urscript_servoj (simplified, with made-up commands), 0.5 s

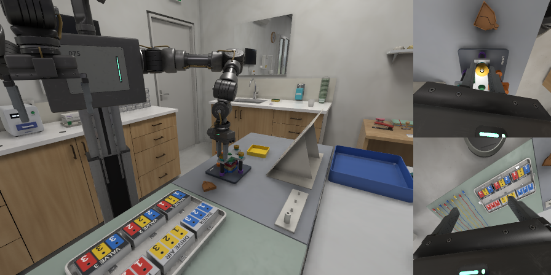R joints 139 12 -133 117 -43 31 -172, 459 -140 387, 0 0 -100, 0 100 0, 110. L joints 90 54 -120 112 -62 -10 -121, 430 381 110, 0 0 -100, -100 -7 0, 28. Torso joints 882. Camera 1003 -117 465, -76 55 -33, 60 80 -3
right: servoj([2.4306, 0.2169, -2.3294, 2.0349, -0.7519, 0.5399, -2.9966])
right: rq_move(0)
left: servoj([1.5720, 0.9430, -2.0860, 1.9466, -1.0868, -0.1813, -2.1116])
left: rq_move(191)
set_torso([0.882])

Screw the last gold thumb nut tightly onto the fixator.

right: servoj([2.4287, 0.2169, -2.3300, 2.0363, -0.7512, 0.5366, -2.9959])
left: servoj([1.6088, 0.9290, -2.1490, 1.9484, -1.0473, -0.1724, -2.7910])
left: rq_move(215)
set_torso([0.883])
